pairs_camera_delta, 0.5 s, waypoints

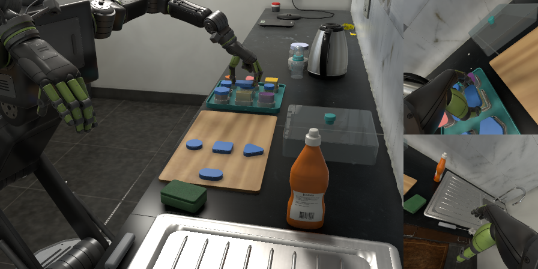R -242 -33 800, 1 90 43, 87 21 -46, 96, tips 15 -12 123, 21 106 124, 4 106 125, -13 107 122, -28 104 102. L 147 -184 1569, 1 90 44, -97 -9 21, 55, tips 15 -12 125, 24 -82 125, 6 -83 125, -10 -43 56, -22 -42 51. Base. Camera 602, -1 -90 -43

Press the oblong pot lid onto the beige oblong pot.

R: position x=+0 y=+0 z=+0 thumb thumb_x=+0 thumb_y=+0 thumb_z=+0 | L: position x=+1 y=+21 z=+12 rotation rx=-0.1 ry=+2.7 rz=+0.2 grip=-15 thumb thumb_x=+2 thumb_y=-32 thumb_z=-7 index index_x=-2 index_y=+17 index_z=-2 middle middle_x=+0 middle_y=+16 middle_z=-4 ring ring_x=+0 ring_y=+0 ring_z=+0 little little_x=+1 little_y=+1 little_z=+1 | base forward=+0 left=+0 turn_left=+0.0
